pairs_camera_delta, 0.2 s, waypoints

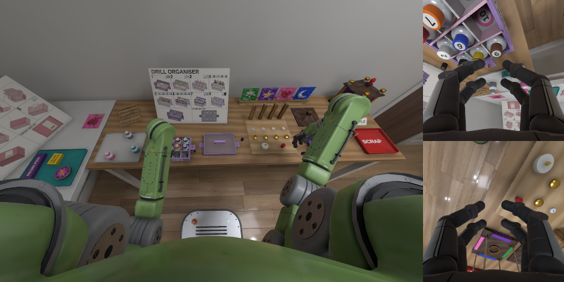R 418 30 647, 0 53 85, -50 -74 46, 26, tips 18 -21 146, 18 21 147, -18 21 147, -18 -21 147. L -275 31 689, -43 24 87, -51 73 -45, 27, tips 18 22 146, 18 -22 147, -18 -21 147, -18 21 146. Base. Camera 685, 0 -53 -85

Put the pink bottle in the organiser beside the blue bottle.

R: position x=+0 y=+0 z=+0 grip=+1 thumb thumb_x=+0 thumb_y=+0 thumb_z=+1 index index_x=+0 index_y=+1 index_z=+0 middle middle_x=+0 middle_y=+1 middle_z=+0 ring ring_x=+0 ring_y=-1 ring_z=+0 | L: position x=-27 y=-35 z=+12 rotation rx=-0.1 ry=+2.9 rz=+4.7 grip=-1 thumb thumb_x=+0 thumb_y=+0 thumb_z=+0 index index_x=+0 index_y=+0 index_z=+0 middle middle_x=+0 middle_y=+0 middle_z=+0 ring ring_x=+0 ring_y=+0 ring_z=+0 | base forward=+0 left=+0 turn_left=+0.0
